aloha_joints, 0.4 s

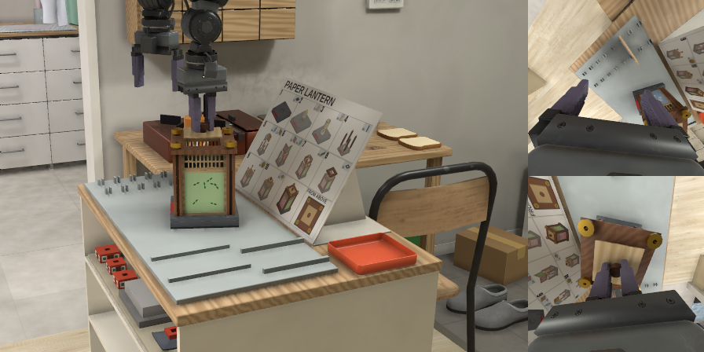R joints 77 1 -112 88 -68 -12 85, 376 37 978, 0 0 -100, -100 -2 0, 20. L joints 76 59 -103 117 -70 -18 6, 362 288 1023, 0 0 -100, 64 -77 0, 94. Torso joints 779. Base. Camera -182 -1397 1362, 42 85 -31, 90 -44 2
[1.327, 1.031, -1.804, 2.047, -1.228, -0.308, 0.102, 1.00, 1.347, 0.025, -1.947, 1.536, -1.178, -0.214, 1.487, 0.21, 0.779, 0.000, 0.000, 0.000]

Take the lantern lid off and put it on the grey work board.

[1.379, 1.019, -1.873, 2.050, -1.198, -0.299, -0.643, 0.73, 1.373, 0.153, -1.927, 1.833, -1.244, -0.290, 1.643, 0.00, 0.780, 0.000, 0.000, 0.000]
